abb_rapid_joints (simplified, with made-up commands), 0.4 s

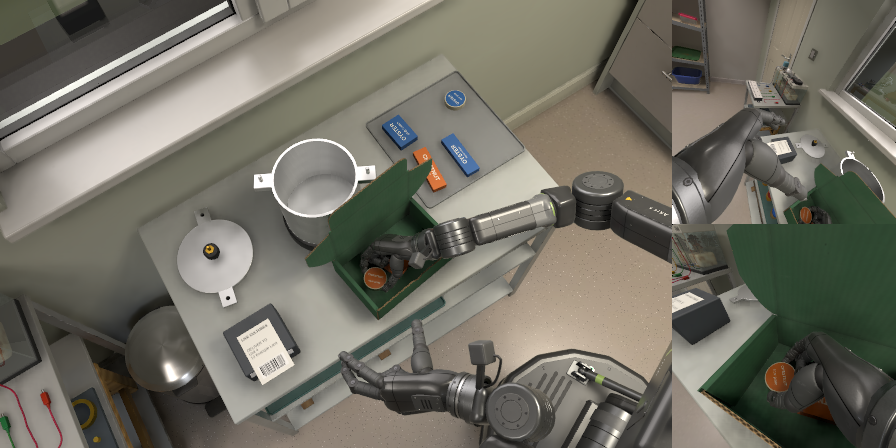R joints 66 18 -65 80 36 -49 79, 635 49 22, 6 61 -79, 100 -10 0, 32, tips 16 13 125, 14 74 125, 6 44 65, -10 42 58, -22 41 52. L joints 134 58 -84 130 63 -98 146, 485 221 412, 74 -38 -56, -48 -88 -2, 96, tips 15 12 123, 24 -105 124, 6 -106 125, -10 -40 67, -21 -39 59. Torso joints 190. Base. Camera 366 349 1294, 30 -26 -92, -81 -58 -10
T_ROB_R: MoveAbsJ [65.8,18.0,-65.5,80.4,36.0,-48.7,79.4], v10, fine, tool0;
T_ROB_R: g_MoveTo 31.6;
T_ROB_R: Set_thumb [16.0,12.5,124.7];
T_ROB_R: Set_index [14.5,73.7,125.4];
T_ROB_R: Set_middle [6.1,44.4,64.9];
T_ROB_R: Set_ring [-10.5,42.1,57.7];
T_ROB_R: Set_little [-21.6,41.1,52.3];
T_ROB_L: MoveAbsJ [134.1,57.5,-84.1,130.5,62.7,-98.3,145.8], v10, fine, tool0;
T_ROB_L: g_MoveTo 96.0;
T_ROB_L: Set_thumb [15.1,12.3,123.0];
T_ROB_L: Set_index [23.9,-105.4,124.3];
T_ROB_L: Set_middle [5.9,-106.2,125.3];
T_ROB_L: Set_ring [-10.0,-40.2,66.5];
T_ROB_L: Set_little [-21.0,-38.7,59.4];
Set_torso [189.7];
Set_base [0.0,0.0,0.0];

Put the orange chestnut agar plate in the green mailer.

T_ROB_R: MoveAbsJ [65.9,17.9,-66.3,79.6,35.8,-47.6,79.8], v20, fine, tool0;
T_ROB_R: g_MoveTo 16.6;
T_ROB_R: Set_thumb [16.1,20.7,124.3];
T_ROB_R: Set_index [15.3,66.5,123.6];
T_ROB_R: Set_ring [-10.6,42.3,57.6];
T_ROB_R: Set_little [-21.2,41.1,52.2];
T_ROB_L: MoveAbsJ [134.0,57.5,-84.1,130.3,62.7,-98.3,145.7], v10, fine, tool0;
T_ROB_L: Set_thumb [15.0,12.0,123.1];
T_ROB_L: Set_index [23.6,-105.6,124.3];
T_ROB_L: Set_middle [5.5,-106.2,125.3];
T_ROB_L: Set_ring [-10.1,-40.5,66.1];
T_ROB_L: Set_little [-20.7,-38.7,59.4];
Set_base [0.1,0.2,0.0];
